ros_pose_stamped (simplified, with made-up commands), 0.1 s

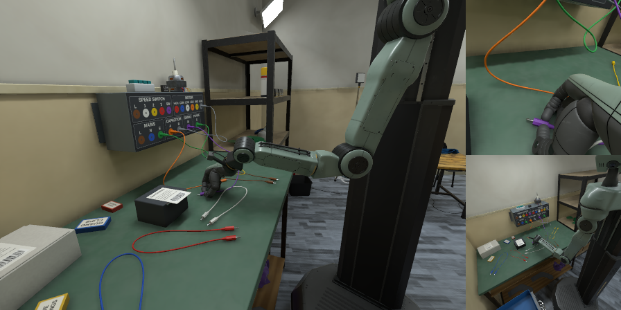R 416 -504 798, 39 -19 -90, -45 -90 0, 0, tips 22 42 128, 25 68 130, 8 52 81, -13 49 73. Base. Camera 868 90 1173, -69 -67 -28, -69 73 -3
pose: {position: {x: 0.4157, y: -0.5044, z: 0.7978}, orientation: {x: 0.948, y: -0.223, z: 0.219, w: 0.051}}
gripper: {position: 0.0000}
thumb: {thumb_x: 0.0221, thumb_y: 0.0416, thumb_z: 0.1279}
index: {index_x: 0.0245, index_y: 0.0680, index_z: 0.1301}
middle: {middle_x: 0.0083, middle_y: 0.0522, middle_z: 0.0814}
ring: {ring_x: -0.0134, ring_y: 0.0490, ring_z: 0.0727}
base: {forward: 0.0000, left: 0.0000, turn_left: 0.000}

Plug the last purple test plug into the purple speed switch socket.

pose: {position: {x: 0.4157, y: -0.5045, z: 0.7997}, orientation: {x: 0.948, y: -0.223, z: 0.219, w: 0.051}}
gripper: {position: 0.0001}
thumb: {thumb_x: 0.0231, thumb_y: 0.0446, thumb_z: 0.1269}
index: {index_x: 0.0255, index_y: 0.0650, index_z: 0.1291}
middle: {middle_x: 0.0083, middle_y: 0.0532, middle_z: 0.0802}
ring: {ring_x: -0.0134, ring_y: 0.0498, ring_z: 0.0714}
